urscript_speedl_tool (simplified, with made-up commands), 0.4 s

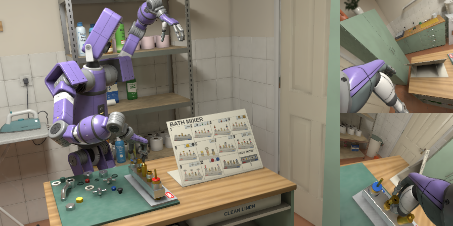R -174 576 1507, 0 100 0, 77 0 64, 20, tips 16 29 124, 24 65 125, 6 64 125, -10 43 56. L 2 88 2011, 0 100 0, -84 0 55, 96, tips 15 12 123, 21 -106 124, 4 -106 125, -13 -107 122. Base. Camera 704, -2 24 97, 100 7 0

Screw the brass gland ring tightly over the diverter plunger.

right: speedl(in_tool([0.000, 0.000, 0.045, 0.00, 0.01, 0.00]), a=5)
right: rq_move(240)
right: set_thumb([0.000, 0.000, 0.000])
right: set_index([0.000, 0.000, 0.000])
right: set_middle([0.000, 0.000, 0.000])
right: set_ring([0.000, 0.000, 0.000])
left: speedl(in_tool([0.000, 0.000, 0.000, 0.00, 0.00, 0.00]), a=5)
left: rq_move(0)
left: set_thumb([0.000, 0.000, 0.000])
left: set_index([0.000, 0.000, 0.000])
left: set_middle([0.000, 0.000, 0.000])
left: set_ring([0.000, 0.000, 0.000])
set_base([0.000, 0.000, 0.000])
